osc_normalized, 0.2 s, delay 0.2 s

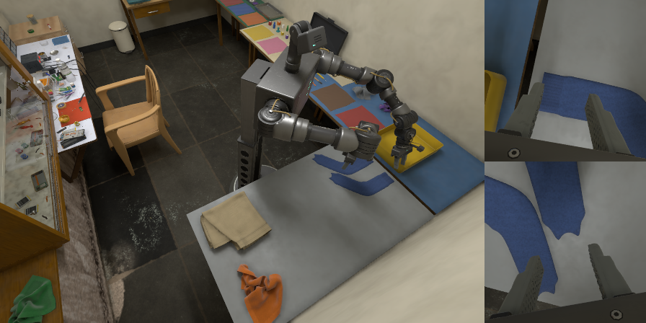R 467 20 927, 0 0 -100, -1 -100 0, 50. L 746 162 926, 38 -25 -89, -55 -83 0, 46. Base. Camera 284 -921 2038, -26 50 -83, 88 47 1

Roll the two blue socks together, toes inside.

[-0.001, 0.000, -0.129, 0.000, 0.000, 0.000, 0.08, 0.000, 0.000, -0.128, 0.000, 0.000, 0.000, 0.16, 0.000, 0.000, 0.000]
